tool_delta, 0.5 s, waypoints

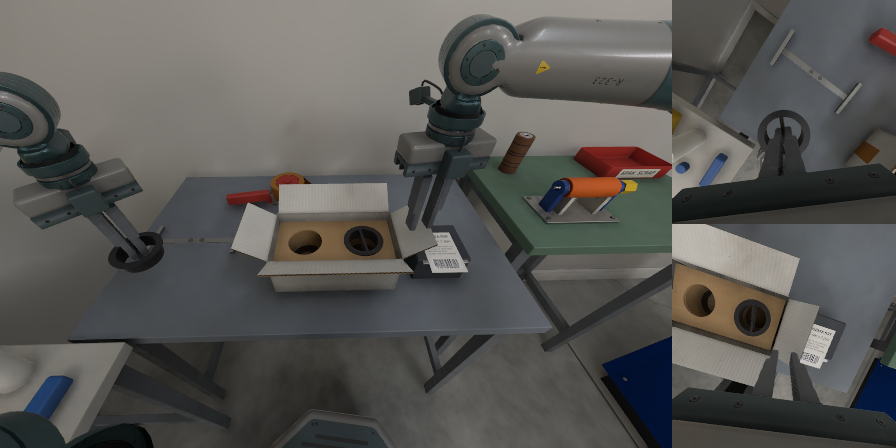R 158 315 330, 0 100 0, 98 0 19, 22. L -384 364 300, 0 100 0, 71 0 71, 5. Base. Camera 503, 0 70 71, 100 0 0

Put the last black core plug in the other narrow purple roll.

R500500500500500500500 L386674432500500531495 B500500500
